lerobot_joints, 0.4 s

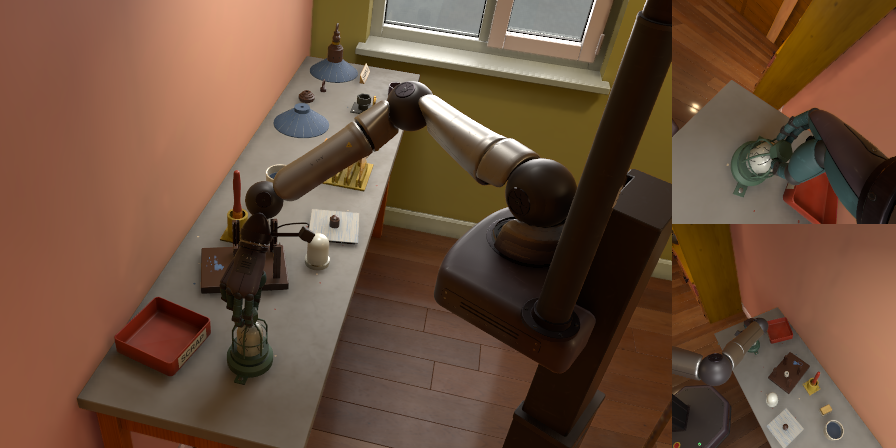R joints 16 90 62 81 136 -44 105, 474 280 140, 0 0 -100, -40 92 1, 29, tips 15 25 124, 24 68 125, 6 69 125, -10 40 65, -21 39 59. Torso joints 918. Base. Camera -237 965 1134, 48 -64 -61, -76 -64 7
{"j1.pos": 16.3, "j2.pos": 90.4, "j3.pos": 62.0, "j4.pos": 81.2, "j5.pos": 135.7, "j6.pos": -44.0, "j7.pos": 104.6, "grip.pos": 30, "thumb_x.pos": 15.4, "thumb_y.pos": 24.7, "thumb_z.pos": 124.0, "index_x.pos": 23.6, "index_y.pos": 68.0, "index_z.pos": 125.1, "middle_x.pos": 6.4, "middle_y.pos": 69.3, "middle_z.pos": 125.0, "ring_x.pos": -9.9, "ring_y.pos": 40.4, "ring_z.pos": 65.5, "little_x.pos": -21.4, "little_y.pos": 39.1, "little_z.pos": 59.2, "t1.pos": 917.7, "forward.pos": 0.0, "left.pos": 0.0, "turn_left.pos": 0.0}

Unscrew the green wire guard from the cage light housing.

{"j1.pos": 6.7, "j2.pos": 94.7, "j3.pos": 66.8, "j4.pos": 64.9, "j5.pos": 135.2, "j6.pos": -71.8, "j7.pos": 75.6, "grip.pos": 11, "thumb_x.pos": 19.4, "thumb_y.pos": 64.7, "thumb_z.pos": 107.0, "index_x.pos": 21.1, "index_y.pos": 47.8, "index_z.pos": 118.0, "middle_x.pos": 5.4, "middle_y.pos": 48.3, "middle_z.pos": 117.0, "ring_x.pos": -9.9, "ring_y.pos": 40.4, "ring_z.pos": 60.3, "little_x.pos": -20.4, "little_y.pos": 40.2, "little_z.pos": 54.5, "t1.pos": 917.7, "forward.pos": 0.1, "left.pos": 0.0, "turn_left.pos": 0.0}
